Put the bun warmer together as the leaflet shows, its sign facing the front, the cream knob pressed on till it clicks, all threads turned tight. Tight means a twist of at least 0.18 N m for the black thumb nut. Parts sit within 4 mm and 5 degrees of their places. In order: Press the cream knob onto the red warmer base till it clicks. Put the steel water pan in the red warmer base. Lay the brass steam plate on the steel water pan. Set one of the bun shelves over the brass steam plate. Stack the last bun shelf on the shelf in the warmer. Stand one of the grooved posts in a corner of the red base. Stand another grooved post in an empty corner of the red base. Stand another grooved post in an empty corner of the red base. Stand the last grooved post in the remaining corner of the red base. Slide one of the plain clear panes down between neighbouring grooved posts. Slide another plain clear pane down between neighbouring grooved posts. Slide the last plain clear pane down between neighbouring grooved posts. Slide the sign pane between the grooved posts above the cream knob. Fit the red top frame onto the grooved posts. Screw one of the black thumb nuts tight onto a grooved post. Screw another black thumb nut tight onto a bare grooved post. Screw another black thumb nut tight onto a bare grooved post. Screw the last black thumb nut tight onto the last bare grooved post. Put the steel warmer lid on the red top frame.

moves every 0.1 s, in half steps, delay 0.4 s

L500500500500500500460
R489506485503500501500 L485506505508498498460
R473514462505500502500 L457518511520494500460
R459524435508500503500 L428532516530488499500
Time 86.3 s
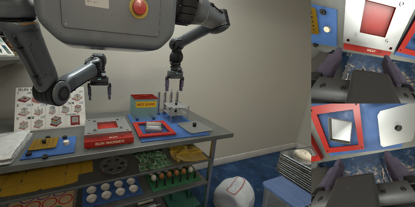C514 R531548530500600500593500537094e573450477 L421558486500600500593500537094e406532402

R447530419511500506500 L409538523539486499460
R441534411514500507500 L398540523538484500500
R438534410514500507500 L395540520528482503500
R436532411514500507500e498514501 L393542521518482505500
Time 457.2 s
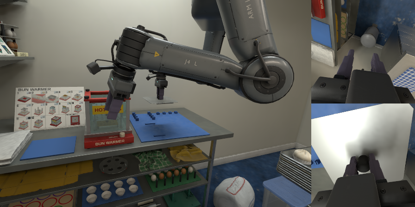C514 R505562534501600500539499408029e560514465 L463544381468594513540526412042e555507343

R381476467e438478533
R378488462501502502500e437474531
R379492459
R380494452
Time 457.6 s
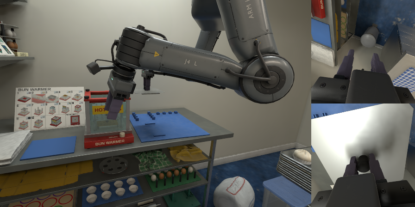C514 R482546530501600500538499407029e546511472 L463544381468594513540526412042e554507343

R384496446498500501500
R388494440
R394496439
R418504452501500502500
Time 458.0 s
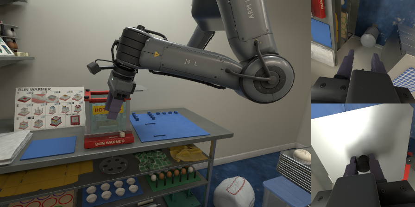C514 R456543522501600500537500407029e532505480 L463544381468594513540526412042e554507343

R449512471
R478510486
hold
hold
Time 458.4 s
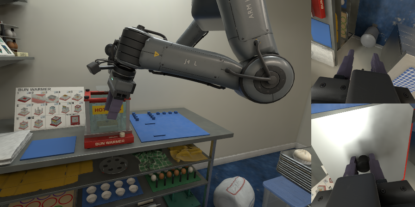C514 R431543509502600500536499407029e516495482 L463544381468594513540526412042e554507343

hold
R498498501
R498504501
R498506501498502501500
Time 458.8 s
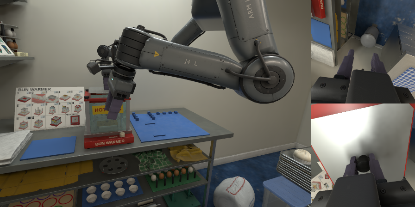C514 R425545505501600500536500407029e511491482 L463544381468594513540526412042e555507343

R499508503
R497506504
R497506504501500502500
R498506501
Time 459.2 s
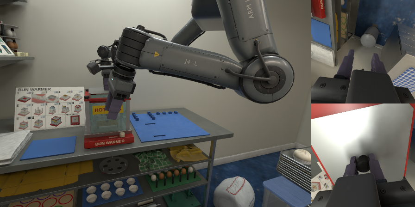C514 R425547505501600500536500407029e511491482 L463544381468594513540526412042e555507343

R501508502
R499508503
R498506501
R498506501
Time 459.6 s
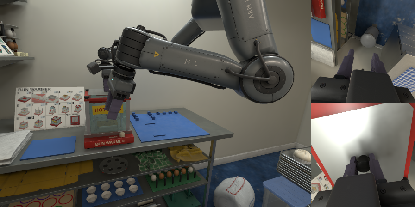C514 R424549506500600500535500406029e511491483 L463544381468594513540526412042e555507343

R500508500
R499508498
hold
R500496500
